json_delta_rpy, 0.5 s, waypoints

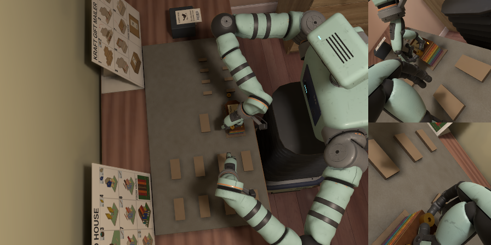R 383 25 71, -10 -1 -99, 99 8 -10, 7, tips 15 25 90, 15 52 92, 5 38 53. L 424 203 114, 0 0 -100, 20 98 0, 71, tips 13 2 104, 18 -81 105, 3 -81 105. Base. Camera 561 431 1248, 1 -36 -93, -99 11 -5

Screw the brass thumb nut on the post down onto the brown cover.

{"right": {"position": {"x": 1.5, "y": -0.2, "z": -0.6}, "rotation": {"roll": 0.1, "pitch": 0.3, "yaw": 59.1}, "grip": 0.15, "thumb": {"thumb_x": 0.0, "thumb_y": -2.5, "thumb_z": 0.0}, "index": {"index_x": 0.0, "index_y": 2.6, "index_z": -0.5}, "middle": {"middle_x": 0.0, "middle_y": -0.5, "middle_z": 2.0}}, "left": {"position": {"x": 0.3, "y": -0.4, "z": -0.1}, "thumb": {"thumb_x": 0.1, "thumb_y": 0.4, "thumb_z": 0.0}, "index": {"index_x": 0.0, "index_y": -0.2, "index_z": 0.0}, "middle": {"middle_x": 0.1, "middle_y": -0.5, "middle_z": -0.1}}, "base": {"forward": 0.1, "left": 0.1, "turn_left": 0.0}}
